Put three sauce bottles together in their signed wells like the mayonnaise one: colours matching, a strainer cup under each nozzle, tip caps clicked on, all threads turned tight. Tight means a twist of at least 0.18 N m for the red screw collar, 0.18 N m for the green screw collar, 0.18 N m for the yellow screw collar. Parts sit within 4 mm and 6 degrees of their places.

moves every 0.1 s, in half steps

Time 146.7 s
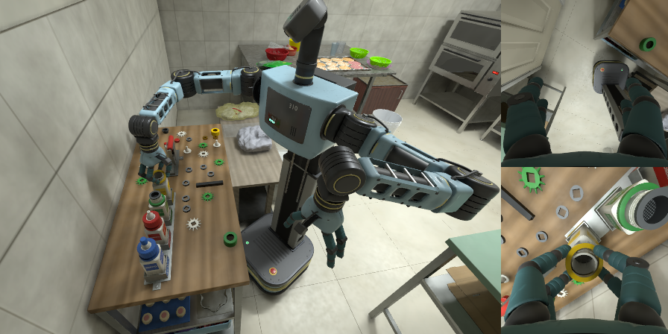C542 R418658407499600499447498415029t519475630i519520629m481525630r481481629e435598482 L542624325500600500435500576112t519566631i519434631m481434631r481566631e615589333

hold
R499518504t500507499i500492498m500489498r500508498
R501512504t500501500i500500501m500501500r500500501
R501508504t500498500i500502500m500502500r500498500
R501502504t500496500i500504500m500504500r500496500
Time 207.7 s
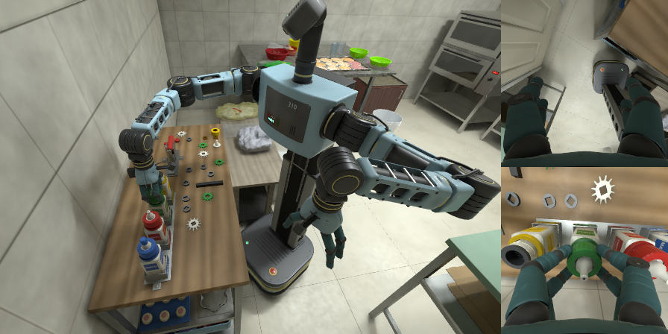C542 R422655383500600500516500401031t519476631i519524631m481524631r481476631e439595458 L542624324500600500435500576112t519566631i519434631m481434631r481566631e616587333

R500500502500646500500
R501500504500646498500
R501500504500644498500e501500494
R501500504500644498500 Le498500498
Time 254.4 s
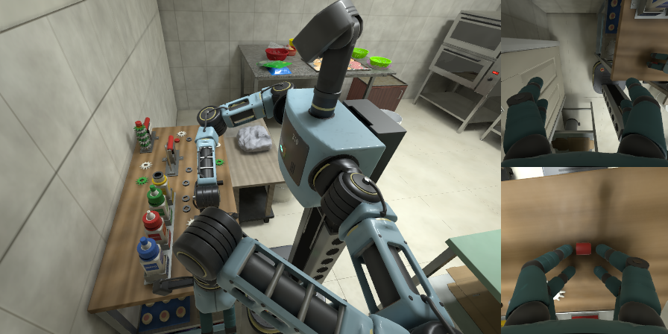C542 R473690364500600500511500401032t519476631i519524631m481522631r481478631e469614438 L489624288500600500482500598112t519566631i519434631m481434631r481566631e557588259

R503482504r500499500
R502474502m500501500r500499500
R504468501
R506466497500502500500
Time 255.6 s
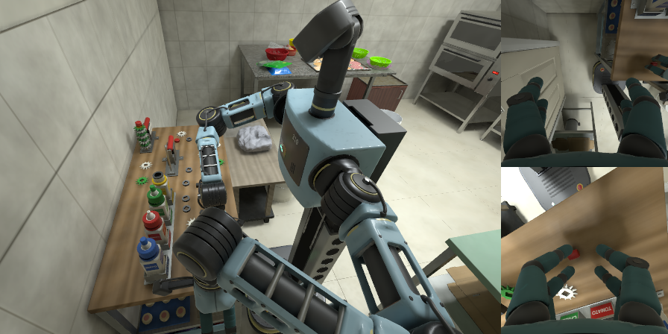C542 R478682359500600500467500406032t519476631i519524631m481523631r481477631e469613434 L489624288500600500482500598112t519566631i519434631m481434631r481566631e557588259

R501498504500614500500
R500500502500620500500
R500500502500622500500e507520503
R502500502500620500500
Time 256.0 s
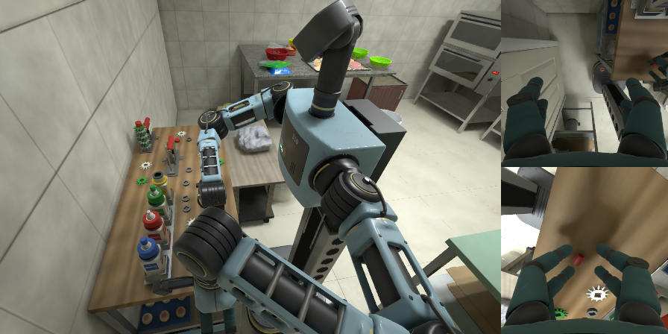C542 R478682359500600500417501445032t519476631i519524631m481523631r481477631e470616434 L489624288500600500482500598112t519566631i519434631m481434631r481566631e557588259

R501498504500604502500
R503498504500584502500
R503498504500554500500
hold
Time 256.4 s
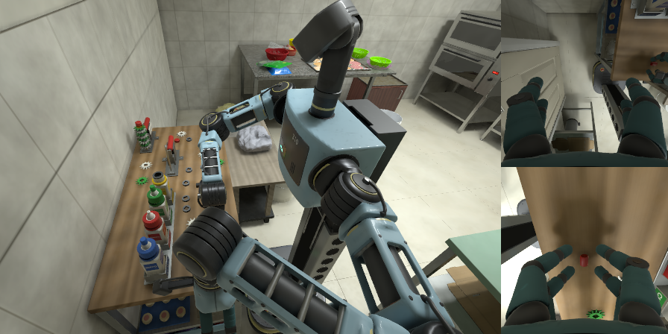C542 R478682359500600501401500486032t519476631i519524631m481523631r481477631e471619435 L489624288500600500482500598112t519566631i519434631m481434631r481566631e557588259

R502500502
hold
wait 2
R500506502498498502500t500503499i500495499m500496499r500504499
R500516502t500508498i500487497m500489497r500512497
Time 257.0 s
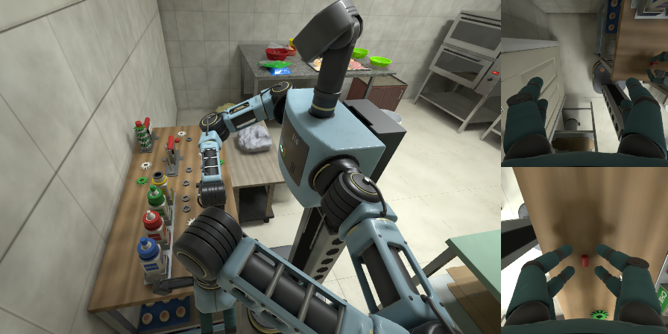C542 R478682359501600500401501489031t519476631i519524631m481523631r481477631e472619435 L489624288500600500482500598112t519566631i519434631m481434631r481566631e557588259

R500530502t500504499i500494498m500495499r500505499
R501540504t500509498i500487496m500488497r500512497
R503538504t500497501i500506501m500505502r500495502
R503532504i500507502r500494502
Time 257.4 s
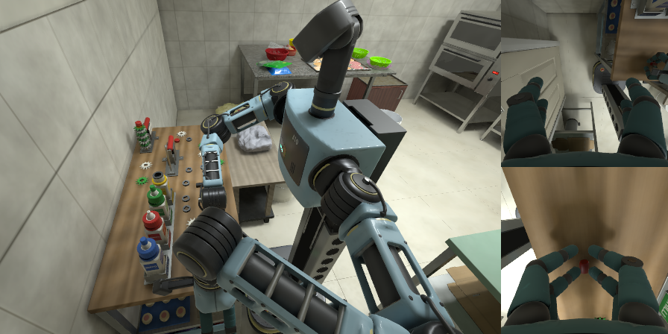C542 R478687359500600500401500488012t519484630i519513629m481514629r481487629e473621435 L489624288500600500482500598112t519566631i519434631m481434631r481566631e557588259

R502520502
hold
R502504502
hold
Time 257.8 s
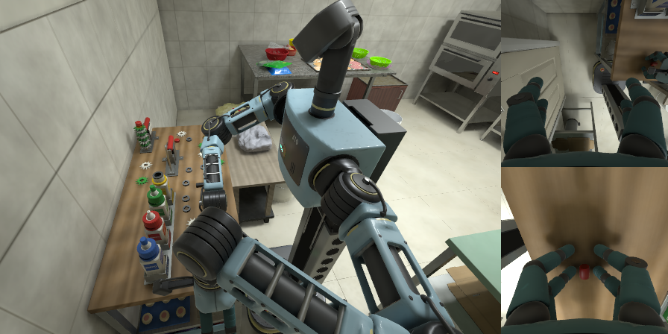C542 R478690359500600500401500488026t519479631i519521631m481521631r481479631e473623435 L489624288500600500482500598112t519566631i519434631m481434631r481566631e557588259

hold
hold
Rt500504500i500495500m500495500r500505500
hold
Rt500505500i500495500m500495500r500505500
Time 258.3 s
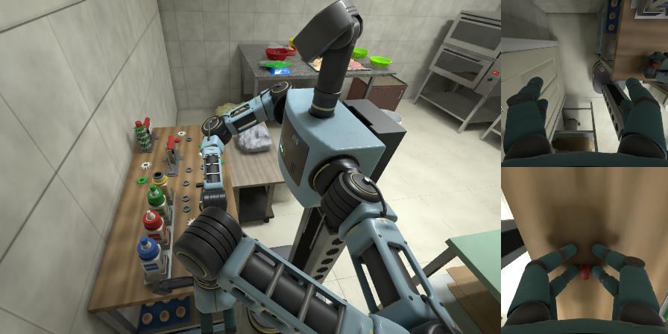C542 R478690359500600500401500488019t519482631i519518631m481518631r481483631e473623435 L489624288500600500482500598112t519566631i519434631m481434631r481566631e557588259

R500498502500502500500t500505500i500495500m500495500r500505500
Rt500504500i500495500m500495500r500505500
Rt500505500i500495500m500495500r500505500
R502500502t500505500i500495500m500500499r500500499
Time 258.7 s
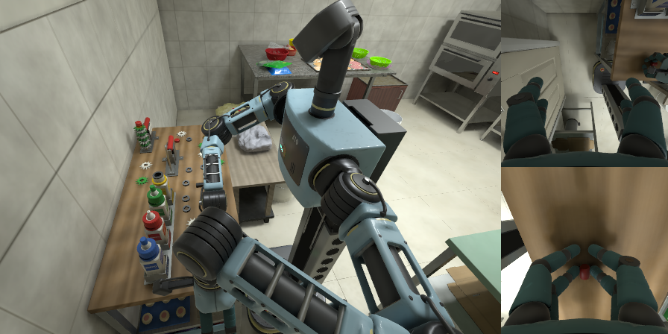C542 R478690359500600500401500489010t519487631i519513631m481515632r481485632e473623435 L489624288500600500482500598112t519566631i519434631m481434631r481566631e557588259

Rt500501499i500498499m500496498r500504498
Rt500502498i500494497m500490496r500509496
R500496502t500505497i500490495m500486494r500514494
R498486502m500485495r500515495
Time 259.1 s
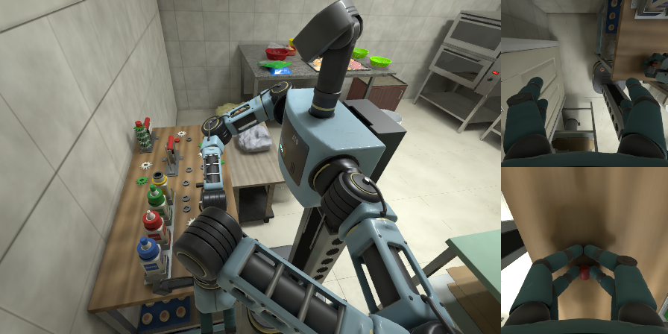C542 R478690359500600500401500489000t519491629i519506628m481514631r481486631e473623435 L489624288500600500482500598112t519566631i519434631m481434631r481566631e557588259

R496468503m500486495r500514495
R492440503500502500500t500500501i500499500m500490497r500510497e485470505
R489414504500504500500t500497501i500504501m500495498r500506498
R487404504500506500500t500497501
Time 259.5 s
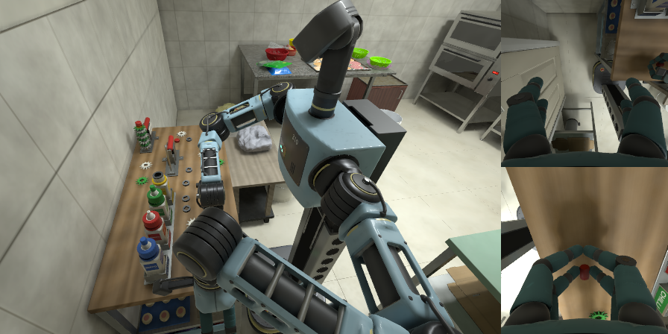C542 R477680359500600500401500490000t519490630i519507628m481514631r481486631e471619435 L489624288500600500482500598112t519566631i519434631m481434631r481566631e557588259

R487408504500506500500t500499500i500501500m500492497r500508497
R491428504500506500500t500504499i500495498m500487495r500513495
R494450503t500505498i500493497m500485494r500514494
R498472502500504500500
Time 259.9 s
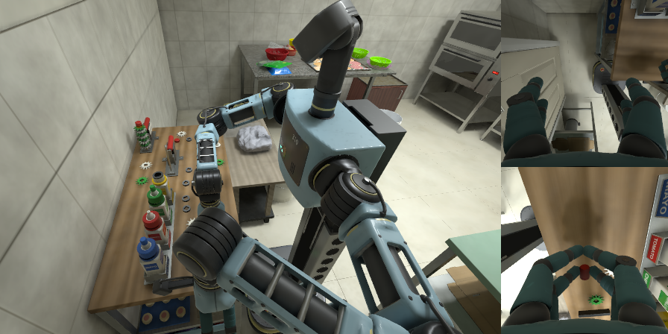C542 R475669359500600500400500493000t519492629i519505628m481514631r481486631e469614436 L489624288500600500482500598112t519566631i519434631m481434631r481566631e557588259

Rt500500499i500499500m500490496r500510496
Rt500497501i500504502m500494498r500505498
R501498504
Rt500499500i500501500m500492497r500508497
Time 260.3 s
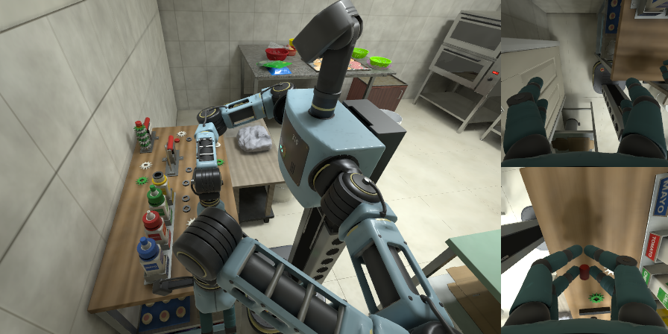C542 R475668360500600500400500494002t519490630i519508629m481514631r481486631e469614436 L489624288500600500482500598112t519566631i519434631m481434631r481566631e557588259

Rt500503499i500495498m500487495r500513495
Rt500505498i500493497m500486494r500515494
hold
Rt500501500i500499499m500489496r500511496
R500500502494500499500t500497501i500504501m500495498r500506498
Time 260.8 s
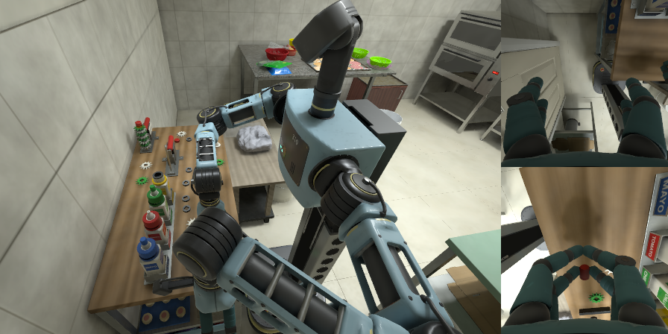C542 R475668360500600500400500494000t519492629i519505628m481514631r481486631e469614436 L489624288500600500482500598112t519566631i519434631m481434631r481566631e557588259

R500502502486500499500
R501506504473500499500t500499501i500502501m500493498r500507498
R501508506463500497500t500503499i500496498m500488495r500512495
R501510508455500496500t500505498i500493497m500485494r500514494
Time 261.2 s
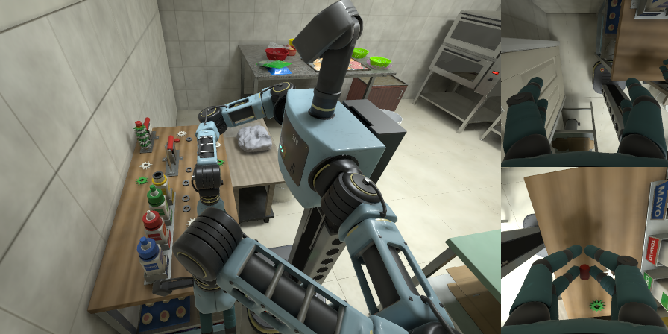C542 R475669359501599488400500494001t519490630i519507629m481514631r481486631e470616443 L489624288500600500482500598112t519566631i519434631m481434631r481566631e557588259

R501510508451500497500
R501510508451500497500e523526591
R501512508451500497500t500497501i500504502m500494498r500506498
R501512506451500497500m500495498
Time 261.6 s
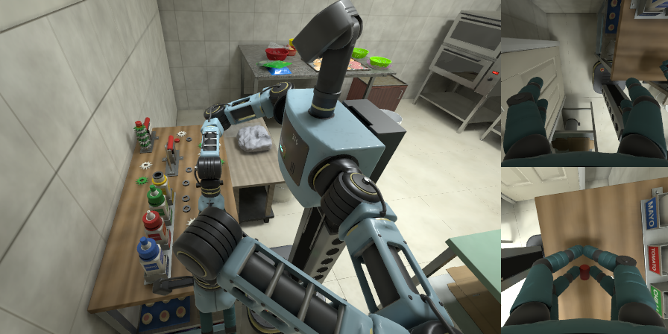C542 R475671360503593462400500494000t519491629i519505628m481514631r481486631e473621457 L489624289500600500482500598112t519566631i519434631m481434631r481566631e557588259

R501512506451500497500
R501512506451500497500t500501500i500498500m500490497r500510497
R501512508451500497500t500505498i500493497m500485494r500514494
R501512508449500497500
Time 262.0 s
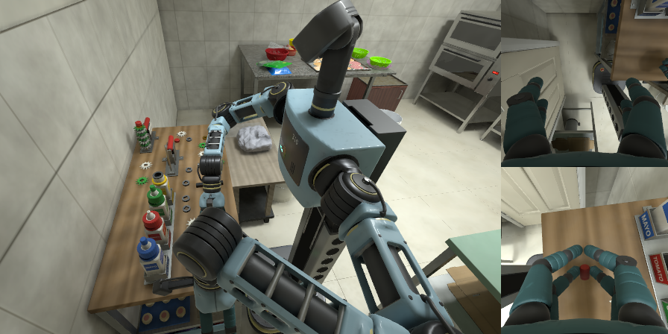C542 R475673360504579439400501494000t519491629i519506629m481514631r481486631e480625469 L489624288500600500482500598112t519566631i519434631m481434631r481566631e557588259

R503512506449500497500
R501512506449500497500t500497501i500504501m500494498r500506498
R501514506451500497500r500505498e533510539
R501514506451500497500
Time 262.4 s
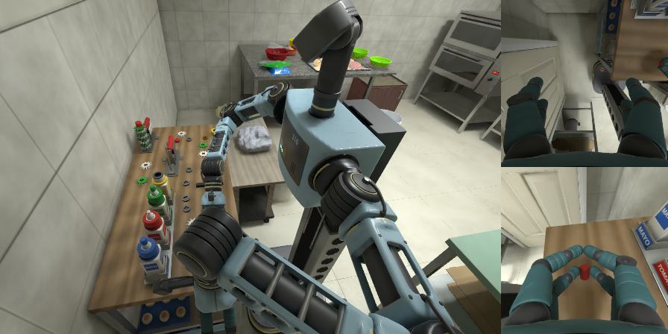C542 R475674360506562422400501493000t519491629i519506628m481514631r481486631e487628478 L489624289500600500482500598112t519566631i519434631m481434631r481566631e557588259

R499514504451502499500t500501500i500498500m500490497r500510497
R499516504451504499500t500505498i500493497m500486494r500515494
R496516503453504498500
R499520504457502500500
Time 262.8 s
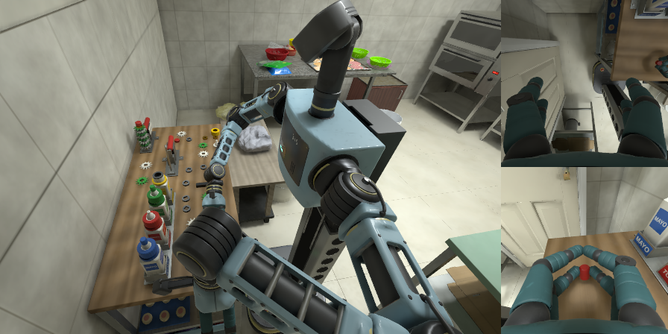C542 R475676360507539408400501493000t519492629i519505628m481514631r481486631e495635481 L489624289500600500482500598112t519566631i519434631m481434631r481566631e557588259

R499526504465502500500t500497501i500504501m500494498r500506498
R501536504476502500500i500504502m500495498
R501542504
R502540502t500501500i500498500m500490497r500510497
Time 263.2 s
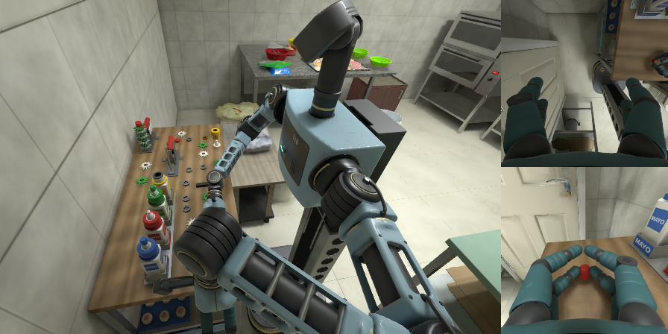C542 R475681360507522403400500493002t519489629i519508629m481515631r481486631e507645477 L489624289500600500482500598112t519566631i519434631m481434631r481566631e557588259

R502534502t500505498i500493497m500485494r500514494
R502522502
R502512502r500514494
Rt500497501i500504501m500494498r500506498
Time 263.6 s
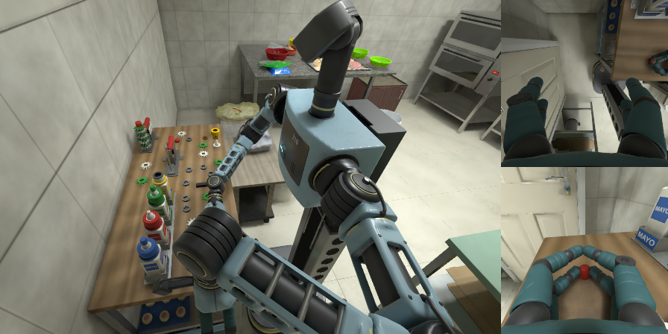C542 R475686360506521402400500494000t519492628i519505628m481514631r481487631e509648475 L489624289500600500482500598112t519566631i519434631m481434631r481566631e557588259

Rr500505498
hold
Rt500501500i500498500m500490497r500510497
Rt500505498i500493497m500486494r500515494
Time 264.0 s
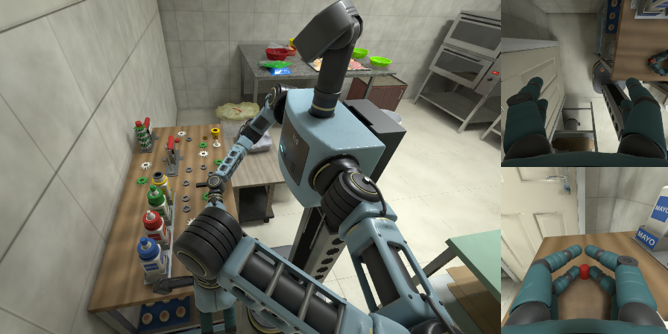C542 R475686360506521402400500494003t519489629i519508629m481514631r481486631e509648475 L489624289500600500482500598112t519566631i519434631m481434631r481566631e557588259

hold
hold
hold
Rt500498501i500503501m500493498r500507498
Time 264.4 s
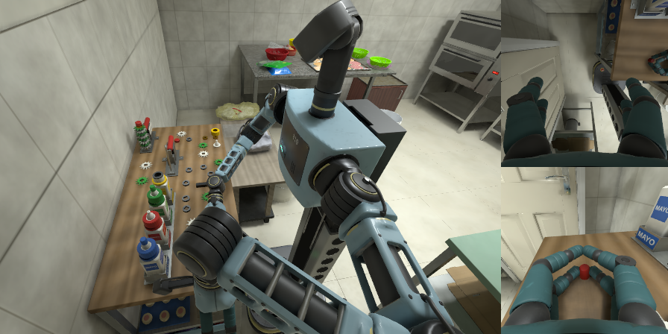C542 R475686360506521402400500494000t519492628i519505628m481514631r481486631e509648475 L489624289500600500482500598112t519566631i519434631m481434631r481566631e557588259

R500500500500500502500t500496502i500505502m500496499r500504498
Rt500492502i500511502m500502499r500498499
Rt500489502i500514503m500506500r500494500
Rt500490501i500512502m500507500r500493500
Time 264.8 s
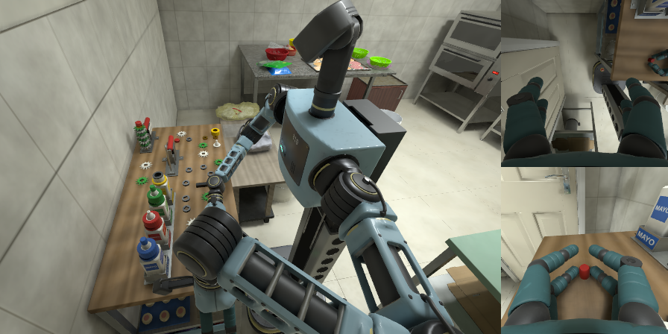C542 R475686360506521402400499494017t519482631i519516630m481517631r481483631e509648475 L489624289500600500482500598112t519566631i519434631m481434631r481566631e557588259

Ri500508501m500506500
R502498502
Rr500499500
hold
R503498504
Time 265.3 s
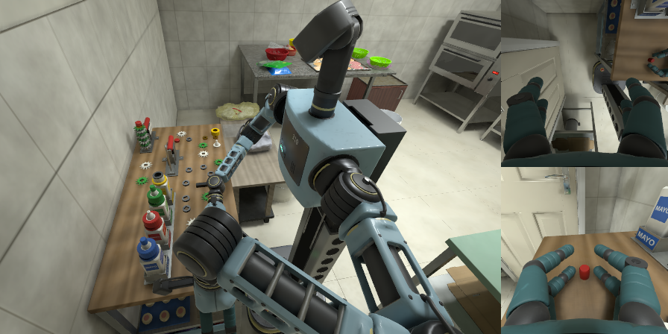C542 R475686360506521402400499494027t519478631i519521631m481522631r481478631e509648475 L489624289500600500482500598112t519566631i519434631m481434631r481566631e557588259

R502494512e496492509
R500488522500500498500
R499480539
R499474551
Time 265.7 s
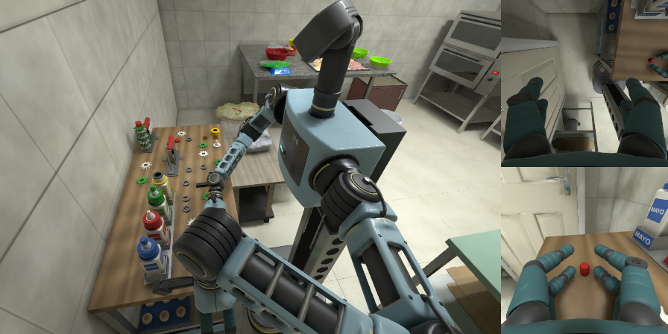C542 R475684364506521402400500494027t519478631i519522631m481522631r481478631e509646478 L489624288500600500482500598112t519566631i519434631m481434631r481566631e557588259

R499470549508500501500
R499470539516500501500
R500474522529498503500
R502476510539498503500
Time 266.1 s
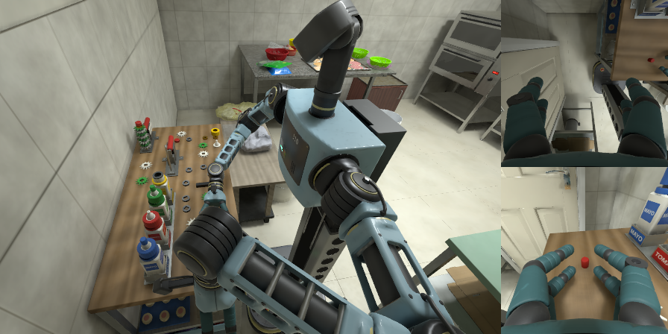C542 R474680369506531405400500493027t519478631i519522631m481522631r481478631e506639485 L489624289500600500482500598112t519566631i519434631m481434631r481566631e557588259

R503476504545500502500
R502474502547500502500e403402501
R502474502547500502500e417414491
R500474502547500504500e436438481
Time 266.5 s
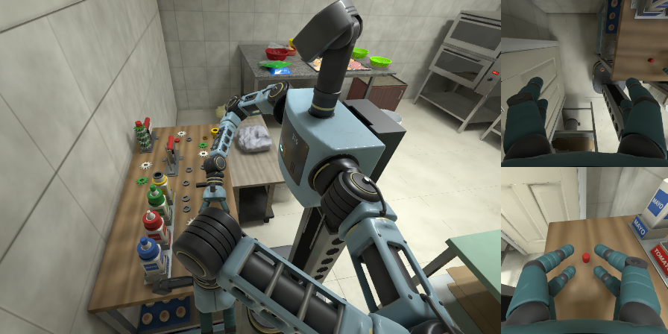C542 R475677369506554416400500493027t519478631i519522631m481522631r481478631e491625486 L489624289500600500482500598112t519566631i519434631m481434631r481566631e557588259

R498476500549502503500e448460473
R498476500549502503500
R498476498549502503500
R500476498549502503500
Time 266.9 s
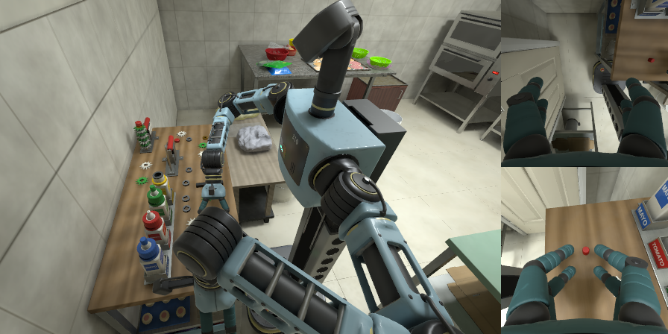C542 R475674370505575434400501493027t519478631i519522631m481522631r481478631e483619482 L489624289500600500482500598112t519566631i519434631m481434631r481566631e557588259

R500476498550502505500
R500476498550500505500
R502478498550500505500
R502478498549500503500
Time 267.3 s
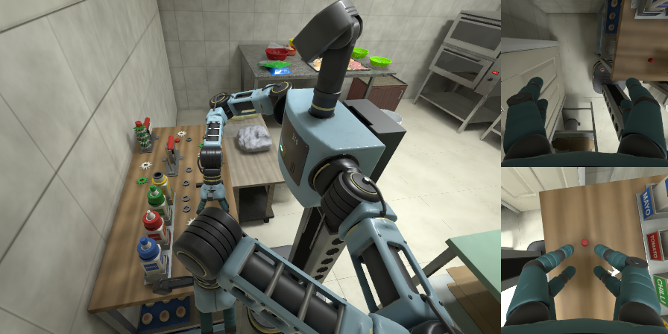C542 R474671369503590456400500494027t519478631i519522631m481522631r481478631e476616472 L489624289500600500482500598112t519566631i519434631m481434631r481566631e557588259

R502478498549500503500
R502478498549500503500
R502478498549500503500
R502478498547500504500e473464407
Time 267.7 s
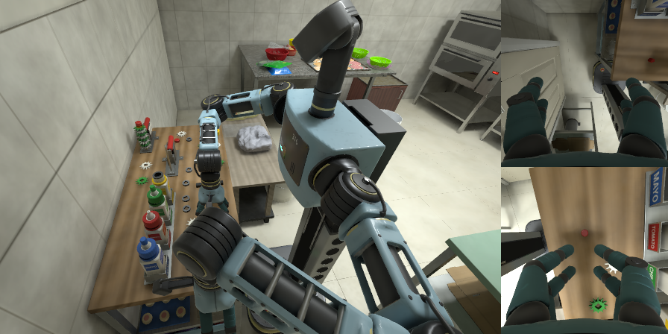C542 R474668369501598482400500494027t519478631i519522631m481522631r481478631e470612458 L489624288500600500482500598112t519566631i519434631m481434631r481566631e557588259

R504480499541500503500
R504484499533500502500
R504490501521500502500
hold
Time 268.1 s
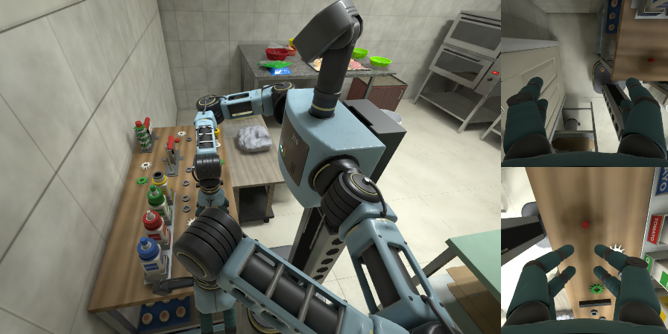C542 R474665369500600499400500494027t519478631i519522631m481522631r481478631e467607446 L489624288500600500482500598112t519566631i519434631m481434631r481566631e557588259

hold
hold
hold
R500500502
R500504500500498500500
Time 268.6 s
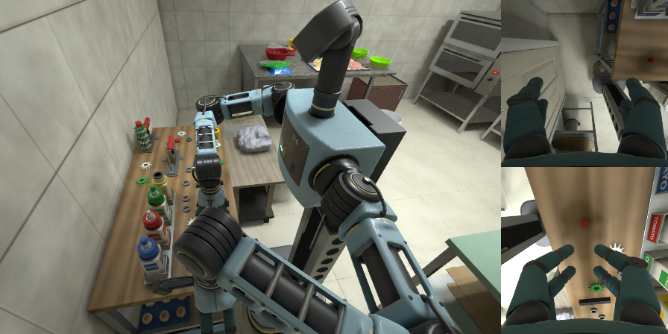C542 R474665369500600500400500494027t519478631i519522631m481522631r481478631e467607445 L489624288500600500482500598112t519566631i519434631m481434631r481566631e557588259

R500512498500492500500
R499528492500486500500
R497548484500478500500
R496560480500472500500
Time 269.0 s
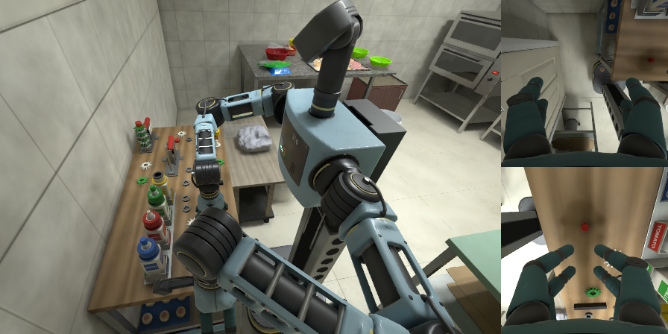C542 R474670368500600501401500486027t519478631i519522631m481522631r481478631e467608444 L489624289500600500482500598112t519566631i519434631m481434631r481566631e557588259

R498562480500470500500
R497552484498472500500
R500538488498476500500
R499524494498482500500
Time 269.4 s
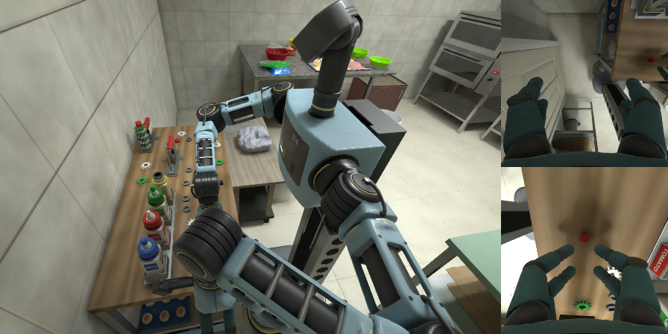C542 R473679365500600500404500471027t519478631i519522631m481522631r481478631e468612440 L489624288500600500482500598112t519566631i519434631m481434631r481566631e557588259

hold
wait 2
R502500502
hold
hold
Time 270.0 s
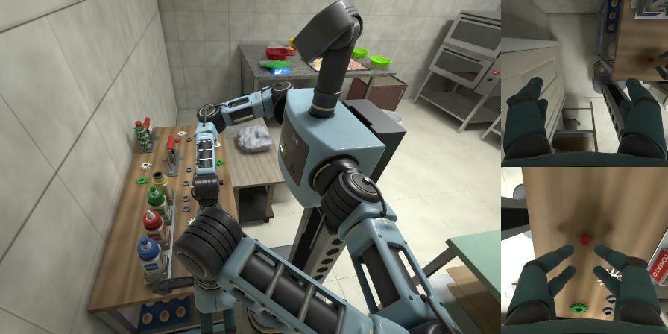C542 R473680364500600500405500468027t519478631i519522631m481522631r481478631e469613440 L489624288500600500482500598112t519566631i519434631m481434631r481566631e557588259

R502508500
R502520500
R502536500
R502546500
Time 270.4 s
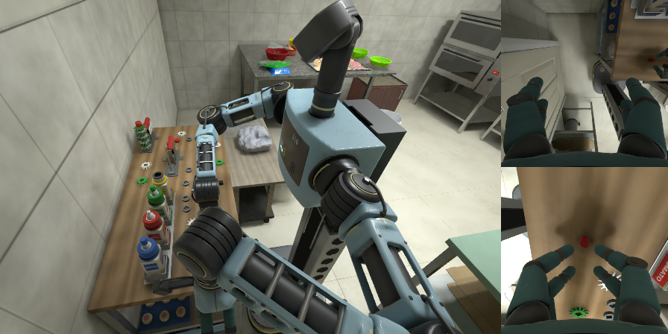C542 R473683364500600500405500468027t519478631i519522631m481522631r481478631e469614439 L489624288500600500482500598112t519566631i519434631m481434631r481566631e557588259

R502544502e505514493
R502536502
R502522502
R502512502
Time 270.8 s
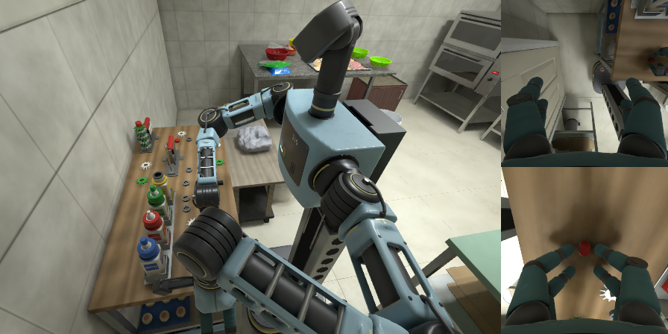C542 R473689364500600500405500468027t519478631i519522631m481522631r481478631e470616438 L489624288500600500482500598112t519566631i519434631m481434631r481566631e557588259

hold
hold
hold
Rt500506500i500494500m500495500r500506500
R500500502500498500500t500503500i500498500m500498500r500502500
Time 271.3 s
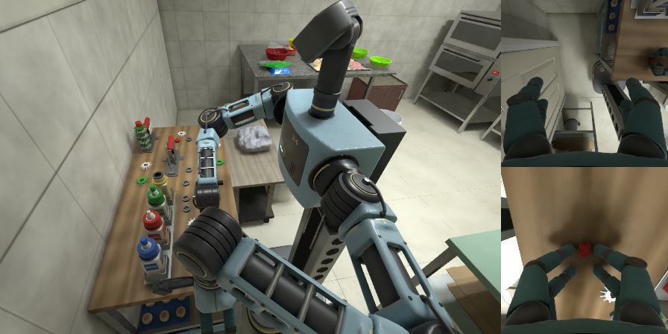C542 R473690364500600500405500468022t519481631i519519631m481520631r481481631e470616438 L489624288500600500482500598112t519566631i519434631m481434631r481566631e557588259

Rt500505499i500493498m500493498r500507498
Rt500505500i500495500m500496500r500505500
hold
Rt500504500m500498501r500503501
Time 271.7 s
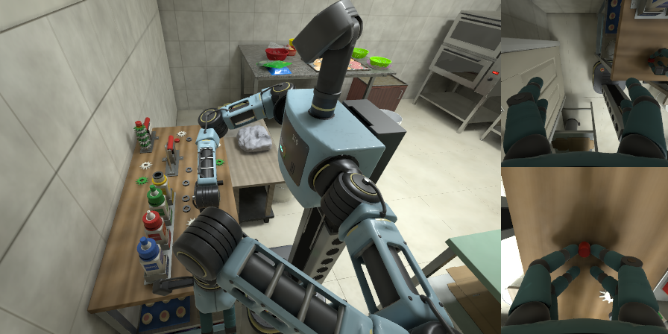C542 R473690364500600500406500467014t519485631i519515631m481516630r481486631e470616438 L489624288500600500482500598112t519566631i519434631m481434631r481566631e557588259

Rt500499500i500502500m500497501r500504500
R501496504m500496501
R501486504500498500500t500502500i500498500m500499500r500501500
R500470502500496500500t500506499i500492498m500496498r500505498
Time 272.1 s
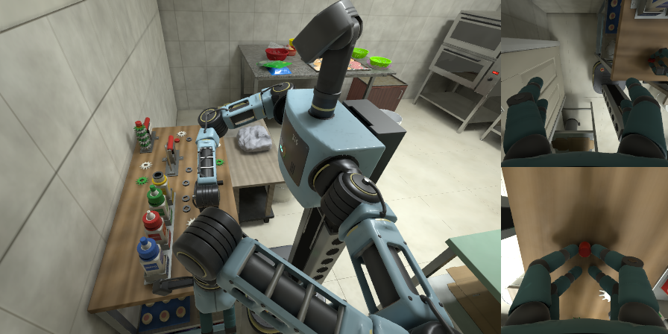C542 R473689364500600500406500467015t519485631i519516631m481513631r481489631e470616438 L489624288500600500482500598112t519566631i519434631m481434631r481566631e557588259

R496440503500492500500t500508497i500488496m500492496r500508496
R490412502500488500500
R476386500500484500500t500507497i500488496r500506497
R460374501500482500500r500504499e483434505
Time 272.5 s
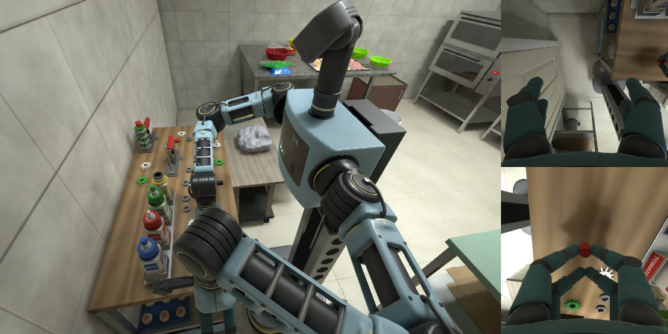C542 R471675364500600500408500461012t519487631i519515631m481508629r481494628e468611439 L489624288500600500482500598112t519566631i519434631m481434631r481566631e557588259

R439372499500482500500
R425376499500482500500i500489496
R410384498500482500500
R402390499500482500500
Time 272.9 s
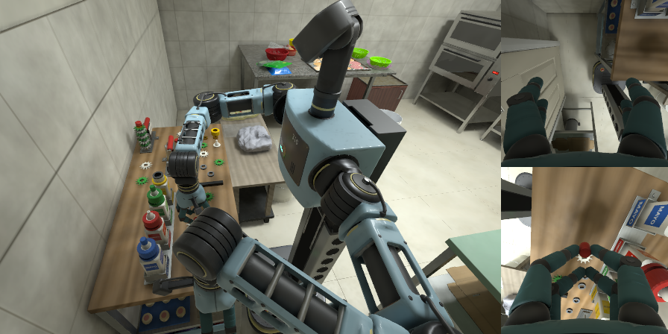C542 R458655363500600500413500452012t519487631i519515631m481508629r481495629e466601440 L489624288500600500482500598112t519566631i519434631m481434631r481566631e557588259

R396396499500482500500
R392404497500482502500
R388418498500484502500
R388432498500484502500
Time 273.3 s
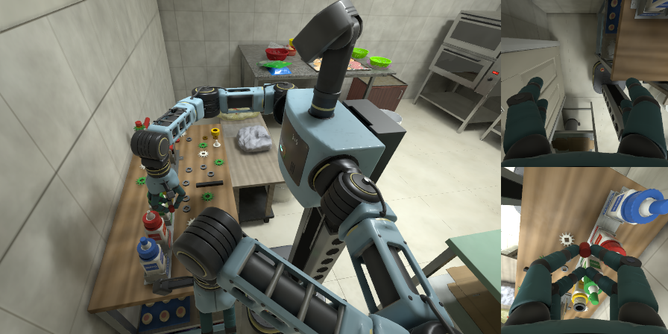C542 R440641362501600500418501443012t519487631i519515631m481508629r481495629e466593435 L489624288500600500482500598112t519566631i519434631m481434631r481566631e557588259

R396452499498484502500
R411470500498482502500
R433486502498484502500
R456494502500488502500
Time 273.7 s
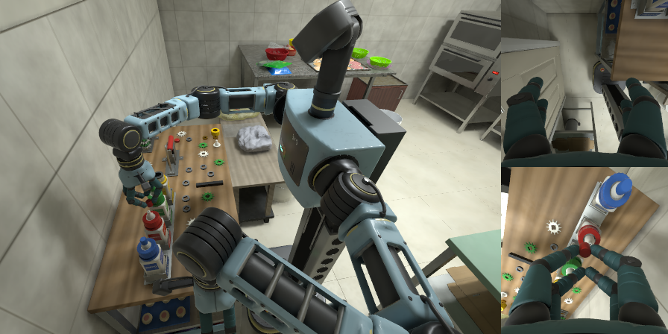C542 R428636362501600500423501437012t519487631i519515631m481508629r481495629e467589427 L489624288500600500482500598112t519566631i519434631m481434631r481566631e557588259

R476498502
R488498502
hold
hold
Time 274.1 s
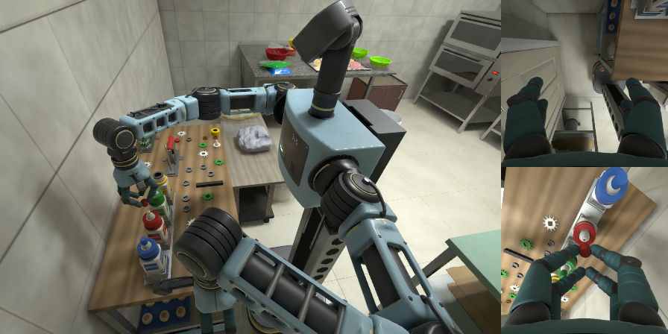C542 R424635362501600500424501434012t519487631i519515631m481508629r481495629e468589424 L489624288500600500482500598112t519566631i519434631m481434631r481566631e557588259

hold
R502500502
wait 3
R505500503499500504500
R507502503497500507500
